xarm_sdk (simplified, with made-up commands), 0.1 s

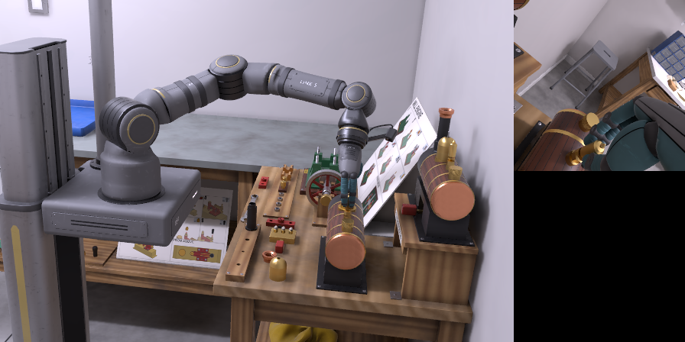R 541 -34 168, 1 1 -100, -17 -99 -1, 6, tips 10 27 104, 20 46 105, 6 46 106. Base. Camera 505 -1173 636, -13 93 -34, 99 15 4
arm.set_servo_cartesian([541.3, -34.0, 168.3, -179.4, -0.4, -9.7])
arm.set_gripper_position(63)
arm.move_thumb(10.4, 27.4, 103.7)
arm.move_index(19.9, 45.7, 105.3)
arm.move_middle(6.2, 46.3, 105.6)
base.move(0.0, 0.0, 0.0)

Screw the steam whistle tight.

arm.set_servo_cartesian([541.7, -32.9, 168.2, -179.7, -0.1, -44.2])
arm.set_gripper_position(0)
arm.move_thumb(14.6, 43.2, 98.1)
arm.move_index(17.9, 37.6, 102.1)
arm.move_middle(5.0, 37.2, 101.0)
base.move(0.1, 0.1, 0.0)
